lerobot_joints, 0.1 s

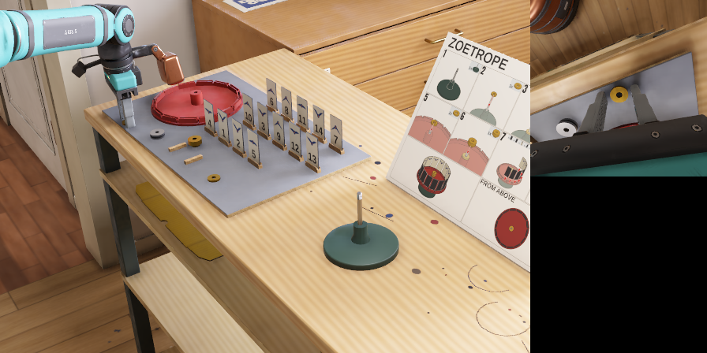R joints -45 6 101 0 73 45, 516 457 22, 0 0 -100, 0 100 0, 36. Camera 178 -1332 888, 30 81 -51, 92 -39 -8
{"j1.pos": -45.1, "j2.pos": 5.8, "j3.pos": 101.4, "j4.pos": 0.0, "j5.pos": 72.7, "j6.pos": 45.1, "grip.pos": 33}

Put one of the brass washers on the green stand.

{"j1.pos": -45.2, "j2.pos": 5.8, "j3.pos": 101.4, "j4.pos": -0.2, "j5.pos": 72.6, "j6.pos": 45.3, "grip.pos": 33}
